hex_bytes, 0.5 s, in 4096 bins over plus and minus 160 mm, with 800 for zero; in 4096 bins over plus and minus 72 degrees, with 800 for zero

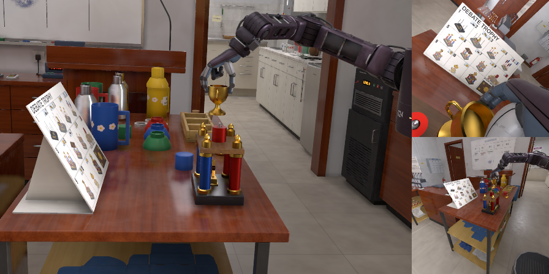R 44 196 1391, 0 100 1, -100 0 5, 52, tips 13 6 104, 19 70 105, 5 70 105, -9 36 47, -18 35 43. Base. Camera 1245, 1 23 97, 100 -5 0

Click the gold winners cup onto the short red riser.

A9D77F8137FB7FE7548B8800800800800800800800800800800800800800800800800800800
